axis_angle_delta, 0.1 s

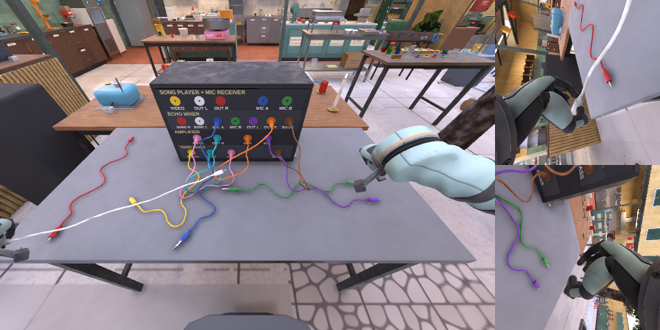R 475 -334 198, 7 -53 -85, 100 3 6, 14, tips 14 21 91, 14 58 91, 5 37 62. L 320 604 92, -18 50 -84, -91 -42 -5, 2, tips 15 -28 90, 18 -48 92, 6 -38 52. Base. Head 0 35. Camera 175 0 521, 70 0 -71, 0 -100 0

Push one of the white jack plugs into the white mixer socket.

right position: 0.0 0.0 0.0; gripper: 1.4; thumb: 0.0 0.0 0.0; index: 0.0 -0.1 0.0; middle: 0.0 0.0 0.0
left position: 0.0 0.0 0.0; gripper: 0.0; thumb: 0.1 -0.8 -0.3; index: 0.0 1.0 -0.6; middle: 0.0 0.0 0.0
base: 0.0 0.0 0.0
head: -0.1 0.0
